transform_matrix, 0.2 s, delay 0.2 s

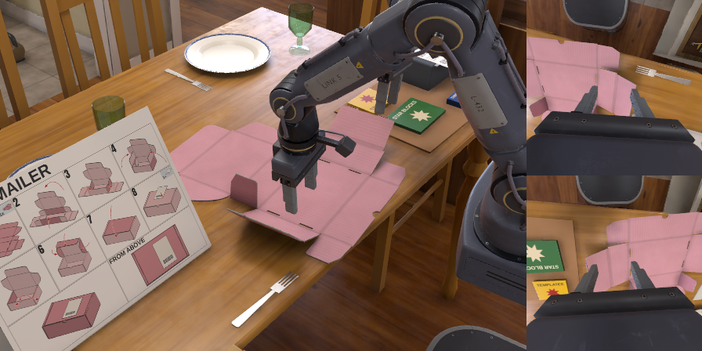R 439 -95 153, 0 15 -99, -4 99 15, 60. L 421 286 152, 1 -14 -99, -4 99 -14, 60. Base. Camera -94 1161 941, 45 -66 -59, -82 -57 0
right matrix: -0.999 -0.042 -0.003 0.439 -0.042 0.988 0.147 -0.095 -0.003 0.147 -0.989 0.153; gripper: 0.060
left matrix: -0.999 -0.042 0.008 0.421 -0.043 0.989 -0.140 0.286 -0.002 -0.141 -0.990 0.152; gripper: 0.060
base: 0.000 0.000 0.000

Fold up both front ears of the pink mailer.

right matrix: -0.999 -0.049 -0.007 0.395 -0.049 0.994 0.095 -0.077 0.002 0.096 -0.995 0.091
left matrix: -0.999 -0.039 0.004 0.378 -0.039 0.995 -0.088 0.263 0.000 -0.089 -0.996 0.089
